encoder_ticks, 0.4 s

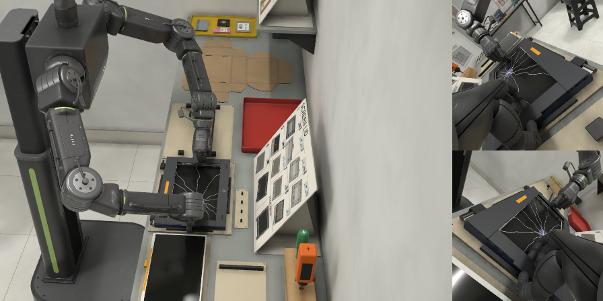R joints 31 61 -52 84 105 -65 -87, 431 -310 9, 0 0 -100, -1 100 0, 13, tips 14 21 90, 14 56 91, 5 37 60, -8 34 53, -18 33 49. L joints 65 27 -99 93 83 -38 -28, 429 -26 18, 0 0 -100, -1 100 0, 12, tips 14 -22 90, 14 -56 92, 5 -37 57, -9 -35 51, -18 -34 46. Torso joints 768. Base. Camera 585 -1557 1340, -3 77 -64, 100 6 2
2406,2739,1458,3009,3240,1303,1061,13,14,21,90,14,56,91,5,37,60,-8,34,53,-18,33,49,2784,2354,925,3106,2989,1621,1725,12,14,-22,90,14,-56,92,5,-37,57,-9,-35,51,-18,-34,46,768,0,0,2048

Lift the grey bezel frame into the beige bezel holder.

2435,2777,1447,3058,3259,1294,1094,0,15,29,87,16,47,87,5,37,56,-8,34,51,-17,34,46,2808,2368,935,3142,2989,1600,1752,0,15,-24,89,16,-52,90,5,-37,56,-8,-35,50,-17,-34,46,769,0,0,2048
